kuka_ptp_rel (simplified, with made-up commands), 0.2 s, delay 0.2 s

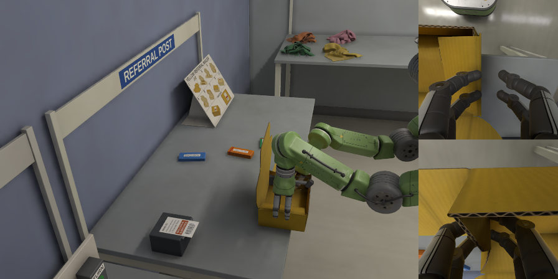R joints -15 -28 56 78 144 98 73, 507 -106 832, 42 1 -91, -3 100 0, 0, tips 17 -7 146, 18 6 146, -18 6 145, -18 -6 145. L joints -9 -7 59 63 114 152 35, 503 141 895, 2 4 -100, -3 100 4, 25, tips 19 23 147, 18 -18 144, -18 -18 145, -18 23 146. Torso joints 702. Base. Camera 394 1183 1763, 28 -83 -49, -96 -29 -6

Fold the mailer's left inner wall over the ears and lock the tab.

R: PTP_REL {A1 0.01, A2 -0.24, A3 0.06, A4 0.25, A5 0.01, A6 0.00, A7 -0.02}
R: SET_middle({middle_x 0.0, middle_y -1.0, middle_z -1.0})
L: PTP_REL {A1 0.11, A2 -0.89, A3 4.57, A4 -2.33, A5 -2.87, A6 3.30, A7 -3.02}
L: GRIP(49.9)
L: SET_thumb({thumb_x 0.0, thumb_y 1.5, thumb_z 0.0})
L: SET_index({index_x 0.0, index_y -2.7, index_z 0.0})
L: SET_middle({middle_x 0.0, middle_y -3.7, middle_z -0.5})
L: SET_ring({ring_x 0.0, ring_y 1.6, ring_z 0.0})
